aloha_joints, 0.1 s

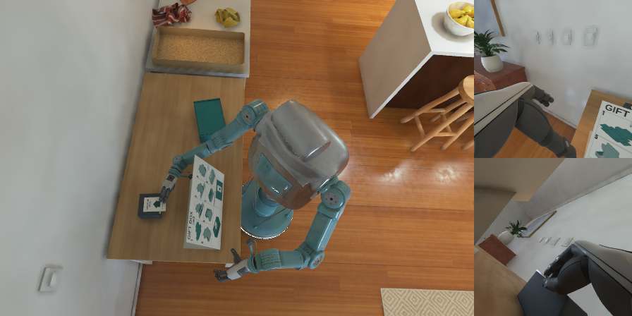R joints 20 17 9 47 130 -54 -124, 567 -304 81, 75 39 -53, 47 25 85, 2, tips 16 36 124, 21 53 126, 4 54 125. L joints 38 25 -16 115 39 -87 58, 528 146 325, 9 -60 -80, -98 -19 3, 93, tips 15 7 124, 21 -101 126, 4 -101 125. Torso joints 383. Base. Camera 598 190 1544, -30 -27 -91, -76 64 6
[0.664, 0.428, -0.278, 2.012, 0.681, -1.521, 1.004, 0.96, 0.015, 0.007, 0.124, 0.021, -0.101, 0.126, 0.004, -0.101, 0.125, 0.350, 0.291, 0.161, 0.813, 2.269, -0.951, -2.166, 0.03, 0.016, 0.036, 0.124, 0.021, 0.053, 0.126, 0.004, 0.054, 0.125, 0.383, 0.000, 0.000, 0.000]

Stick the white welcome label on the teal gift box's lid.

[0.664, 0.428, -0.278, 2.011, 0.681, -1.521, 1.004, 0.96, 0.014, 0.007, 0.124, 0.021, -0.101, 0.126, 0.004, -0.101, 0.125, 0.352, 0.291, 0.161, 0.811, 2.268, -0.951, -2.167, 0.00, 0.015, 0.040, 0.124, 0.021, 0.051, 0.126, 0.004, 0.051, 0.125, 0.383, 0.000, 0.000, 0.000]
